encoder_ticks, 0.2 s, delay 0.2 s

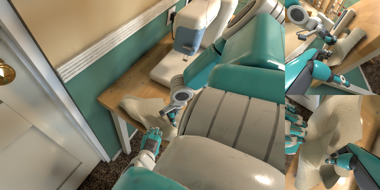R joints -11 96 -49 110 67 -30 59, 124 -322 782, -55 29 -78, 69 -37 -63, 0, tips 10 28 83, 11 35 83, 4 30 42, -7 29 37, -14 28 34. L joints 26 -5 -93 85 -7 -35 34, 138 -223 795, 10 -36 -93, -24 90 -38, 63, tips 10 8 81, 14 -69 82, 3 -70 83, -8 -70 80, -19 -69 68. Torso joints 370. Head -55 52. Camera 79 -65 1253, 35 -50 -79, -82 -57 0
1924,3145,1496,3303,2813,1709,2718,0,10,28,83,11,35,83,4,30,42,-7,29,37,-14,28,34,2345,1989,985,3018,1973,1655,2430,63,10,8,81,14,-69,82,3,-70,83,-8,-70,80,-19,-69,68,370,1422,2640

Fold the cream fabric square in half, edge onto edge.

1924,3145,1496,3303,2813,1709,2719,0,12,49,74,14,20,76,4,30,41,-7,29,37,-14,27,34,2345,1985,986,3006,1973,1662,2431,63,10,8,81,14,-69,82,3,-70,83,-8,-70,80,-19,-69,68,370,1421,2638
